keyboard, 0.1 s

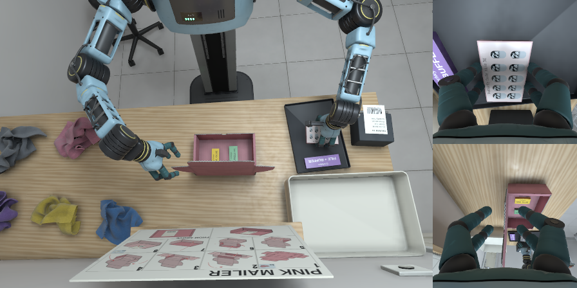R -208 764 153, 34 94 -7, 1 7 100, 42, tips 19 -29 131, 19 29 131, -19 29 131, -19 -29 131. L 330 971 305, 0 100 0, 6 0 100, 68, tips 19 41 131, 19 -43 131, -19 -43 131, -19 41 131. Base. Camera 1793, -8 96 27, 100 9 0

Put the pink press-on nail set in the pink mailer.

L> a1 r2 x15
